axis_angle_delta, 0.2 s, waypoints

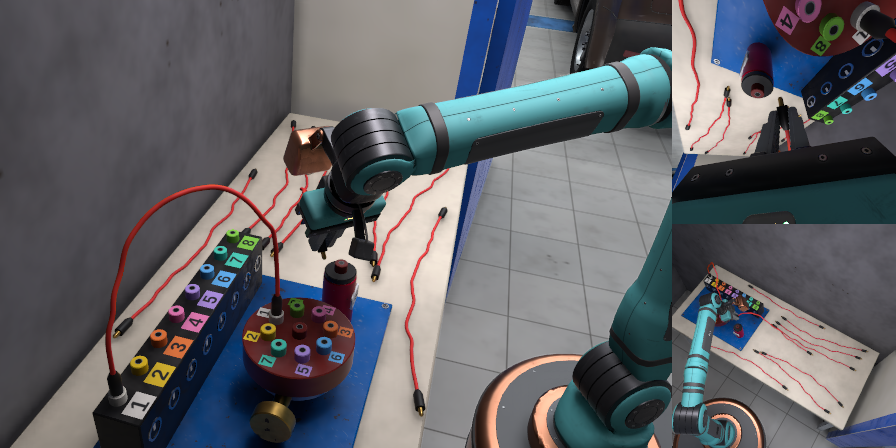R 653 112 181, 26 -38 -89, 83 56 0, 14. Base. Camera 600 834 704, 4 -83 -56, -99 -10 7

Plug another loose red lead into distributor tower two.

position: -1.3 3.1 1.0; rotation: -0.50 -0.41 0.76 12.5; gripper: 0.0
base: 0.0 0.0 0.0
